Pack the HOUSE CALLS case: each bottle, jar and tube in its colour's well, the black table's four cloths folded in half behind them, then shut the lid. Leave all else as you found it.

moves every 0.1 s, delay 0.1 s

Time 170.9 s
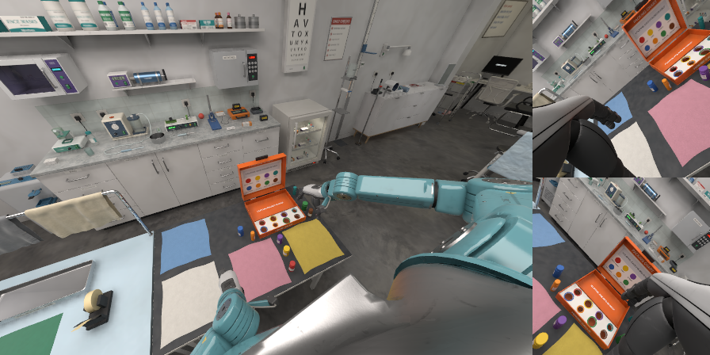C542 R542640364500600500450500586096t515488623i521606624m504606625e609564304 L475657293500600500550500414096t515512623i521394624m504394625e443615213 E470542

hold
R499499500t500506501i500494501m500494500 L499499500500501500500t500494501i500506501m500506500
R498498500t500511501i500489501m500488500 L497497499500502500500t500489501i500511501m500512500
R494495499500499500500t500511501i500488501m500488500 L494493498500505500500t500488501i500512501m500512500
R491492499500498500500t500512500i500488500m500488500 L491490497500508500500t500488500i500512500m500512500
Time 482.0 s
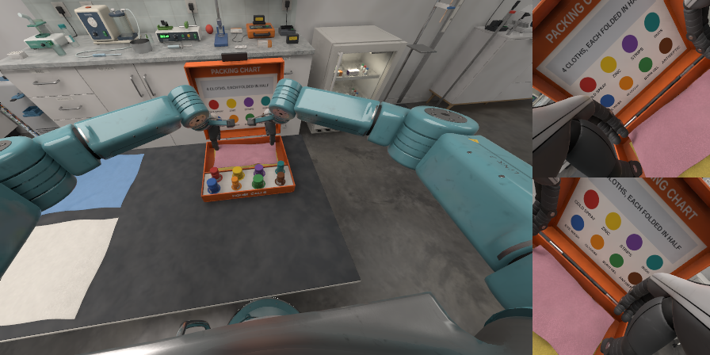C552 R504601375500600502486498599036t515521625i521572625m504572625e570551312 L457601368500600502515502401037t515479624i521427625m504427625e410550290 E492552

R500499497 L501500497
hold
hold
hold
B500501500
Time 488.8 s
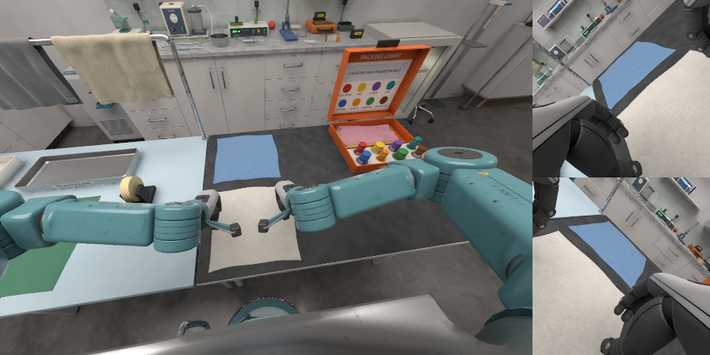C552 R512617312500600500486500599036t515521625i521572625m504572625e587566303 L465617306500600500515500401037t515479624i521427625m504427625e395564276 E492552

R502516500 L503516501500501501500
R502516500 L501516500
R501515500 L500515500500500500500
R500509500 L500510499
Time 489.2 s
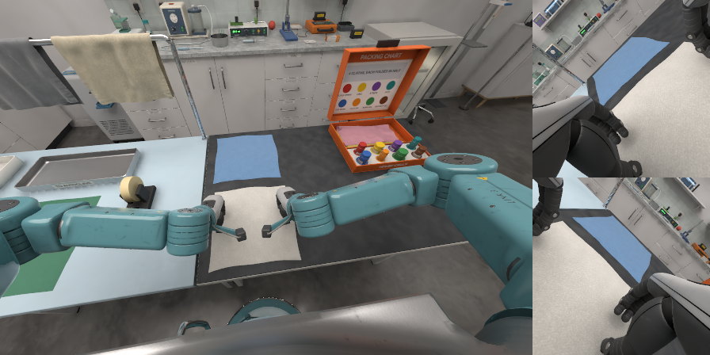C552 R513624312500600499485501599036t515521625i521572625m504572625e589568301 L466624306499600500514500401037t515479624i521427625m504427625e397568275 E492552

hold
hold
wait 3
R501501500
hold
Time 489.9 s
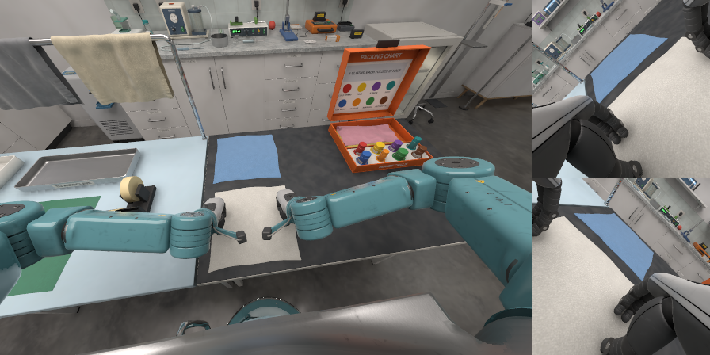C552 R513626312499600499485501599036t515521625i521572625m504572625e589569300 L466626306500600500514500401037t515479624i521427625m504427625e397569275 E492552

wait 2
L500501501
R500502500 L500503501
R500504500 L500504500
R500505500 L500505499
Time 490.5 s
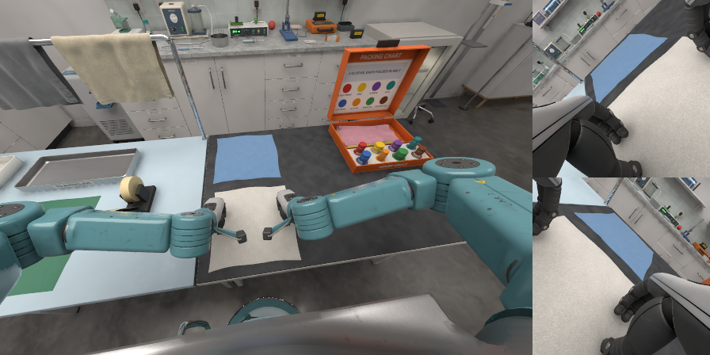C552 R513626312499600499485500599036t515521625i521572625m504572625e589569300 L466626306500600500514500401036t515479624i521428625m504427625e397569275 E492552

R500506500 L500506499
hold
R500505500 L500505500m500501500
R500504500t501500499
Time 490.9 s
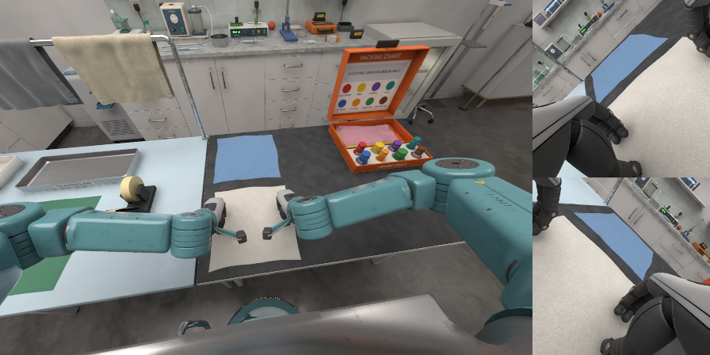C552 R513627313499600500485500599036t515521625i521572625m504572625e589569300 L466627306500600501514501401036t515479624i521428625m504427625e397569275 E492552

Li501500500
Lt500499501m501500501
Rt501501500m500501501
Rt501503500i500499500m500500501 L500505499
Rt501507500i500496500m500499500
R500504499t501515497i500491498m500496499 L500505499t500493500i500505500m500505500
R500504498t502525494i500484496m500492498 L500505498
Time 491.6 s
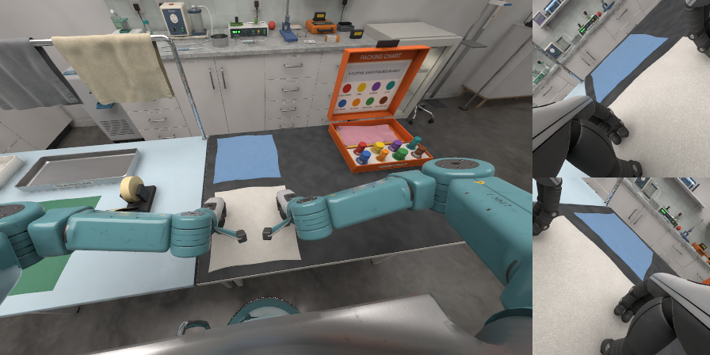C552 R513627313499600500485500599036t515521624i521571625m504572625e589569300 L466626306500600500515500401036t515479625i522428625m504428625e397569275 E492552

R500504497t503529490i499481494m500489497 L500505497t500492499i499505500m500503500
R501503495t502520493m501488497 L500505496t500496499i499505500m500500499
R501503495t501511496i500492498m501489498 L500505496i500505500
R501502497t498483507i501509505m500503503 L500504496i500505500
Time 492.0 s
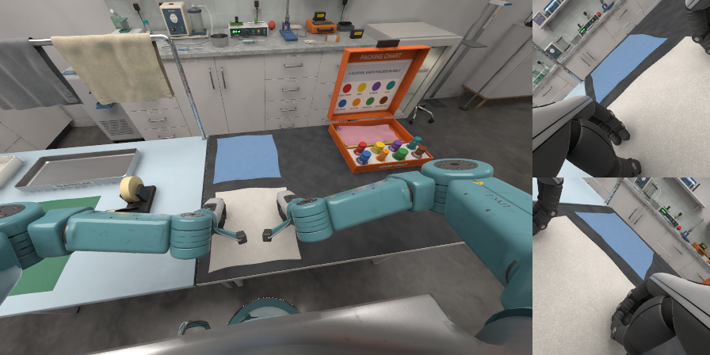C552 R513627312499600500485500599000t517546618i520556621m504563623e589570300 L466626306500600500514500401030t515476625i521434625m504428626e397569275 E492552

R500502497t499487507i501505504m499501503 L500504495i500506500
R501504497t499491506i500503503m499505503 L500505495t501488497i500508497m500503499
R501505497t500501502i500500502 L501506495t502477493i499517494m500507498
R501506496t500502501i500498501m500504501 L501506494t503470489i499523491m500510497
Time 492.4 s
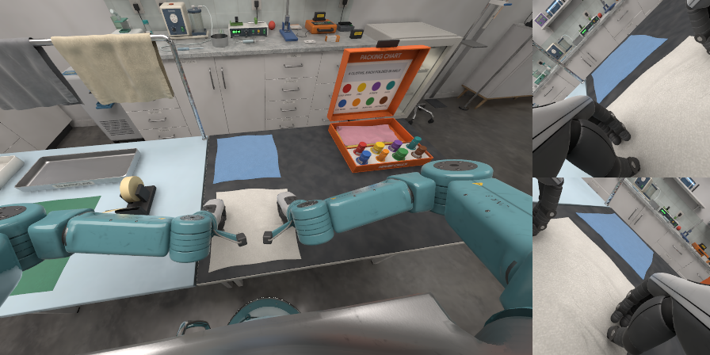C552 R513627311499600500485500599007t515538623i521558625m504562624e589570300 L466626305500600501515501401025t515472624i521434626m504429625e397570274 E492552

R501506496t500503500i500495500 L501504494t502479491i499518493m500508498
R501505495t500503500i500499499 L501503495t502488495i499512496m500507499
R501505495t500503500i500499499 L501503496t502489495i499513495
R501505494498500499500t500504500 L500504495t503488495i499514495m500504500
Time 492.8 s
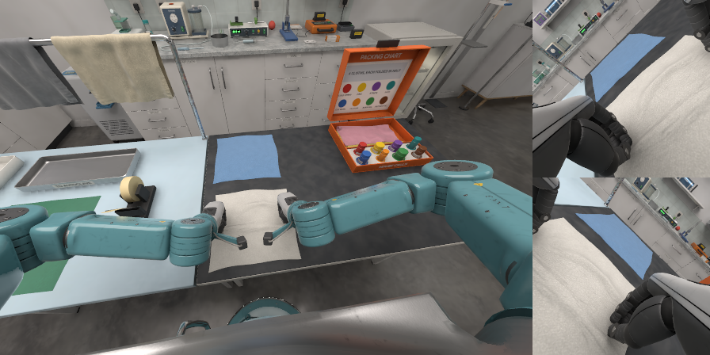C552 R513626310499600501485499599006t515541624i521559626m504566625e589570299 L466627303500600501514501401000t516453618i521445623m504439622e397571274 E492552

Rt500504500 L500505495t503487494i499516493m500504499
Ri500497499 Lt503487494i499517493
Rt500502500 Lt503486494i500519493m500503500
Rt501505498i500491498m500496499
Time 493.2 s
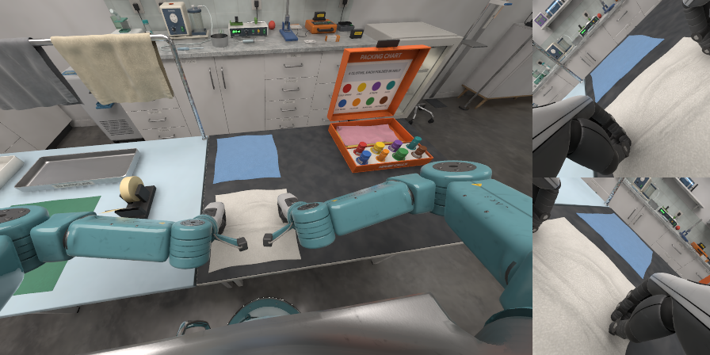C552 R513626309499600500485500599004t515546624i521561626m504567626e589571299 L467627303500600501514501401000t515451619i519444624m504443622e397571274 E492552

R501506497t502516492i499484494m500492497 Li500519492m500503500
Rt503525486i499477491m500489496 Lt504484493i500520491m500504499
Rt503522487i499477490 Lt504484492i499521491
R500500500500500500500t503518489 L500500500500500500500t504483492
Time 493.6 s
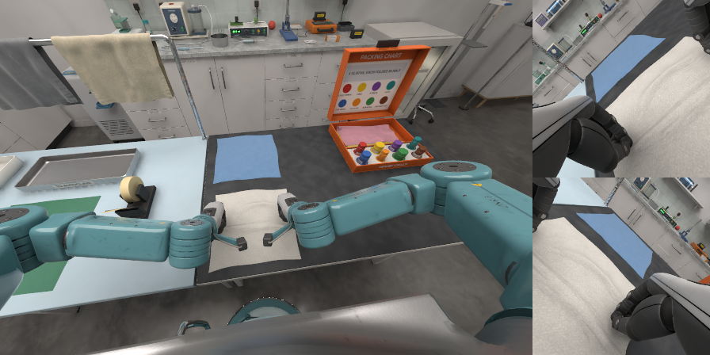C552 R513626310499600501486499599000t515554621i521560626m504560623e589571299 L466627303500600502515502401000t515451620i520445625m504445622e397571274 E492552

Lm501504498
Rt504513493i496487494 Li498520490
Rt504512493i496491496 Lt504482491i497520491
hold
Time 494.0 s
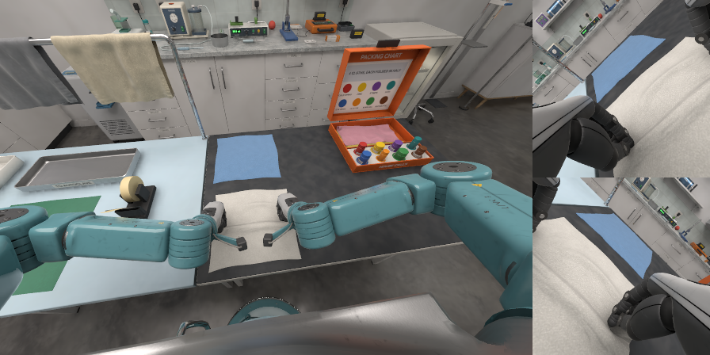C552 R513626309499600501486499599000t514559618i523549622m503560623e589571299 L466626303500600502515502401000t514451620i522448625m505446622e397571274 E492552

Rt505513493i499489495 Lm500504498
Rt503488506i501503503m501499502 Lt504481490i497520490m500505498
Ri500503503 Lt501507504i499502500m499498503
Rt501489506i498500502m501498502 Lt501505504i499504499m500500503
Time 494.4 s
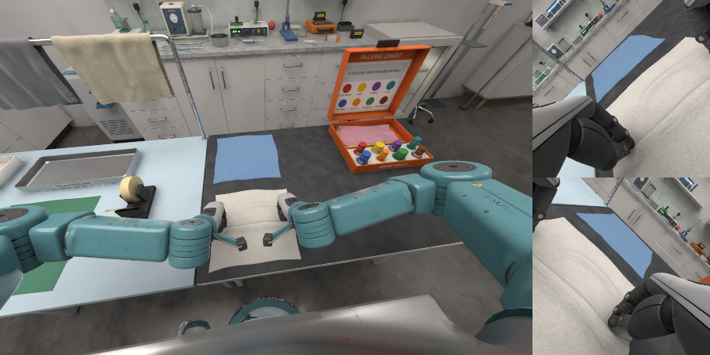C552 R513626310499600501486499599000t514558619i523550623m503560624e589571299 L466626303500600502515502401000t514451620i522449625m504446623e397571274 E492552

Ri499497500m501496501 Li500505499m500501502
Ri499495499m501495500 Lt502497501m500504501
Rt503487502i500503499 Lt502506500i500491501m500498500
R500499498t503484502i500508500m500502499 L500499499t502513499i499489499m500490499
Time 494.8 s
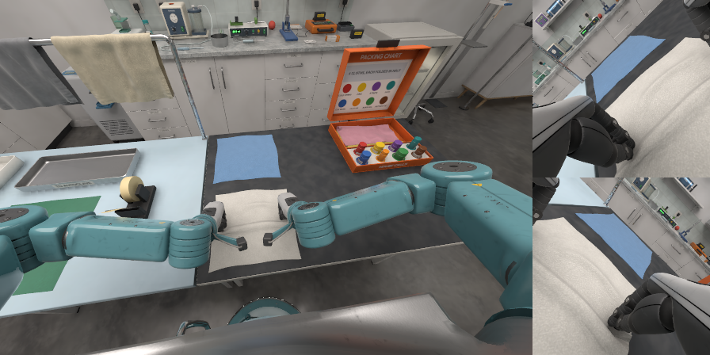C552 R513626310499600501486499599000t512554622i522551626m504558626e589570299 L466626303500600502514502401000t513457625i522449626m504446626e397571274 E492552

R500497497t503477503i500515500m500509499 L500497498t503517498i500485500m500482499
R500493498499500500500t504475503i500516501m500511499 L499493498499500500500t501527498i499480499m500482500
R500491499499500499500t503474503i500519501m500514500 L499491499t500518500i500483499m500487500
R500492500t500484500i499513500m500511500 L499492501499500500500t499509501i499491500
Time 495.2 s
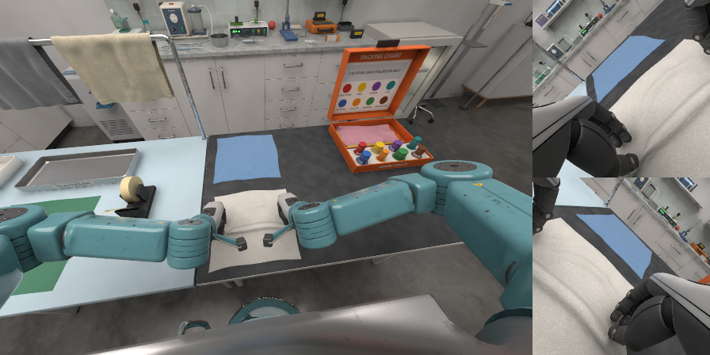C552 R513625309499600500485500599014t515535624i522563625m504565625e589570299 L466625302500600501514501401027t516474623i522434626m504430625e397570274 E492552

R499493501 L500494502t499500501m500498500
R499496502 L500496503
R500498503t500498500i500501500 L500497503
hold
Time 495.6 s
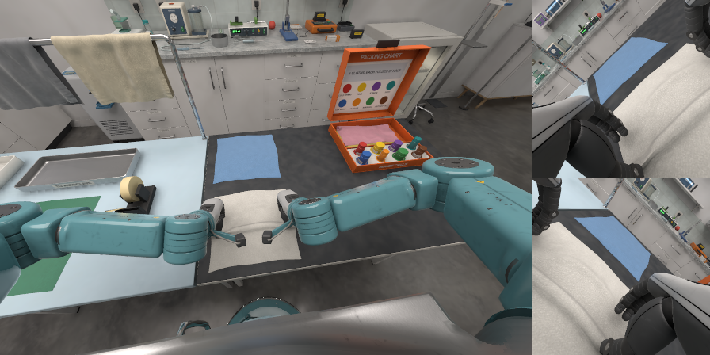C552 R513622309500600500485500599041t515519624i521575625m504575625e589569300 L466622303500600500514500401043t515483624i521425626m504424625e396569274 E492552

hold
hold
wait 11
R500500499 L500501498
R500501497 L500501496
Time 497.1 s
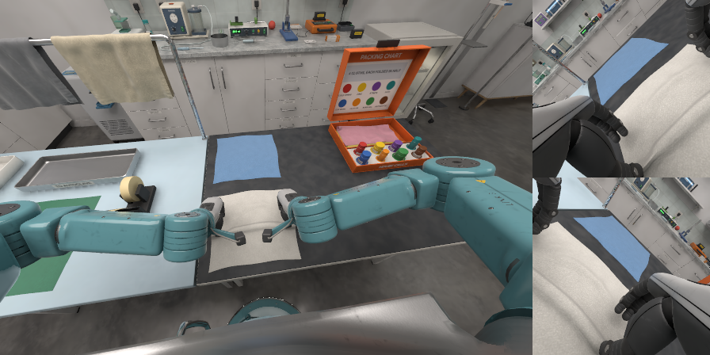C552 R513622310500600500485500599042t515518624i521575625m504576625e589569300 L466622304500600500514500401042t515482624i521425626m504424625e396569274 E492552

R500503496 L501503495
R500505496 L501505495
R500507497 L501507497
R500509499 L500508498
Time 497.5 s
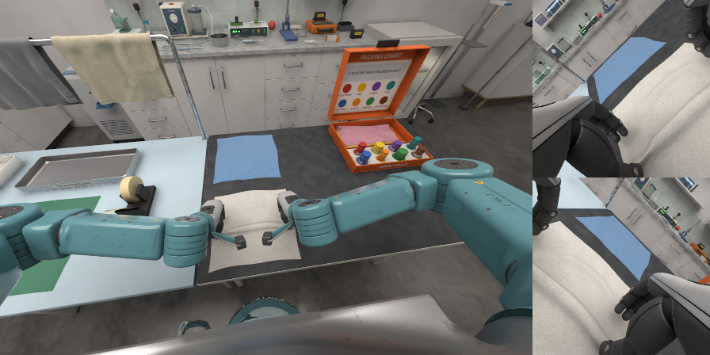C552 R513623308500600500485500599042t515518624i521575625m504576625e589570300 L466623302500600500514500401042t515482624i521425626m504424625e397570274 E492552

R500508500 L500508500
R500505500 L500506500
R500503500 L500503500
hold
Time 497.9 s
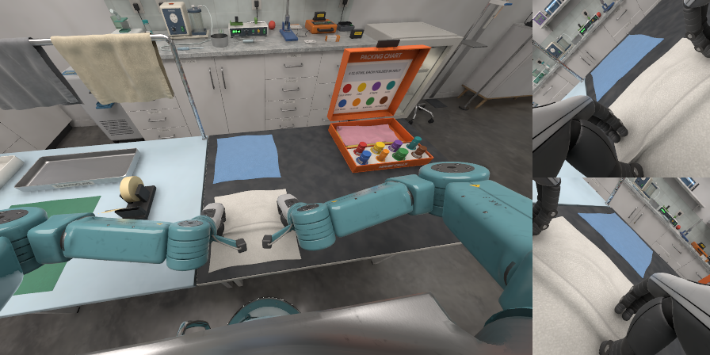C552 R513626308500600500485500599042t515518624i521575625m504576625e589571299 L466626301500600500514500401042t515482624i521425626m504424625e397571273 E492552

hold
hold
L500501500
R500502500 L500503500
R500504500 L500504500
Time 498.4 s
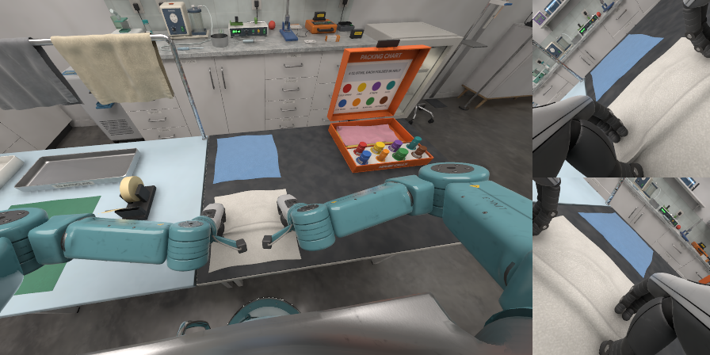C552 R513626308500600500485500599042t515518624i521575625m504576625e589571299 L466626301500600500514500401042t515482624i521425626m504425625e397572273 E492552

R500504500 L500505500i501499499
R500505500
L500504499
R500504500
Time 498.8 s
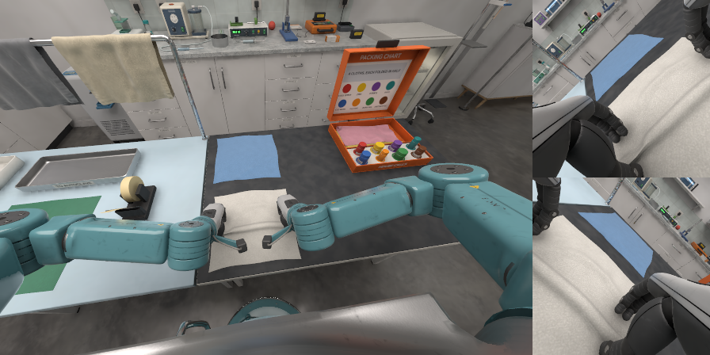C552 R513627308500600500486500599042t515518624i521575625m504575625e588572299 L466627302500600500515500401042t515482624i521425625m504424625e397572273 E492552

Lm500500501
L500503500
Lt500495500i500502500m500501500
Rm501500501 Lt501492499i499504500m500502500
Ri501500500
Rt501501500 Lt501494499
R500504499t500504500i500497500m500497500 Lt500493500i500503500m500504500
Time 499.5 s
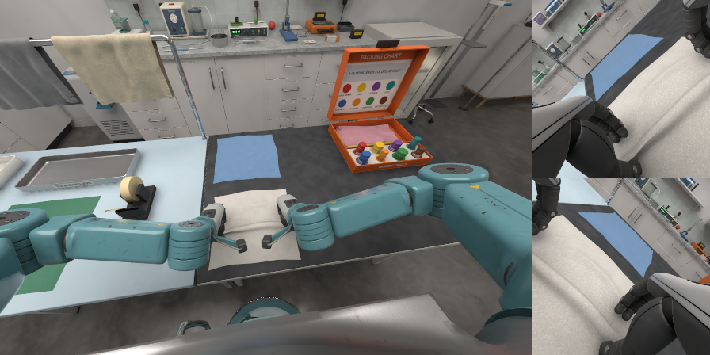C552 R513626308500600500486500599042t515518624i521575625m504575625e588572299 L466627302500600501515501401036t516478624i521428625m504425625e397572273 E492552

R500503498t500506500i500495500m500495500 L500504498t501484497i500510498m500507499
R500503497 L500504497t502474492i500517496m501511498
R501503497i500495500m500499500 L500504497t503472490i500517495m501512497
R501504497t500506500i500495500 L500504496t502481493i500512496m500512497
